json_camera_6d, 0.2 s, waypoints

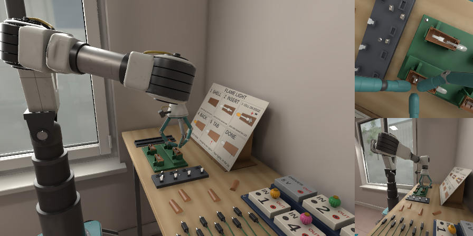R 8 137 950, 5 98 19, -25 -17 95, 10, tips 0 -12 168, 10 6 168, -10 6 167. Base. Camera 492, 0 -95 -33
{"arm": {"position": [0.008, 0.137, 0.950], "rotation": [-0.966, 0.095, -0.240, -0.253, -0.173, 0.952], "gripper": 0.010, "thumb": [0.000, -0.012, 0.168], "index": [0.010, 0.006, 0.168], "middle": [-0.010, 0.006, 0.167]}, "base": [0.000, 0.000, 0.000]}

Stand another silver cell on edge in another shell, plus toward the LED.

{"arm": {"position": [0.006, 0.148, 0.921], "rotation": [-0.968, 0.091, -0.232, -0.245, -0.174, 0.954], "gripper": 0.011, "thumb": [0.000, -0.011, 0.168], "index": [0.010, 0.007, 0.168], "middle": [-0.010, 0.006, 0.167]}, "base": [0.000, 0.000, 0.000]}
